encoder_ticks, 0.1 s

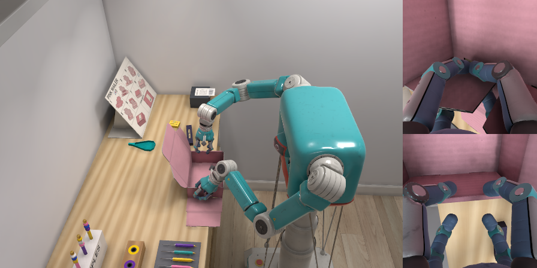R joints 49 47 -47 106 62 -96 106, 457 -228 941, 12 1 -99, 66 -74 7, 46, tips 0 -28 123, 28 0 123, 0 31 123, -31 0 123. L joints 31 -1 -45 90 -9 -87 97, 483 2 870, 62 -1 -79, -58 -68 -45, 1, tips 0 6 122, 7 0 122, 0 -8 122, -8 0 122. Torso joints 515. Base. Camera 366 1164 2196, 5 -77 -64, -100 -3 -5
2601,2582,1510,3259,2754,958,3254,46,0,-28,123,28,0,123,0,31,123,-31,0,123,2398,2033,1532,3068,1941,1063,3151,1,0,6,122,7,0,122,0,-8,122,-8,0,122,515,0,0,2048

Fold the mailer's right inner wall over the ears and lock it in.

2601,2586,1498,3281,2702,971,3267,44,0,-28,123,29,0,123,0,29,123,-29,0,123,2394,2034,1530,3052,1945,1077,3154,0,0,-19,101,-31,0,83,0,29,85,27,0,87,514,0,0,2048
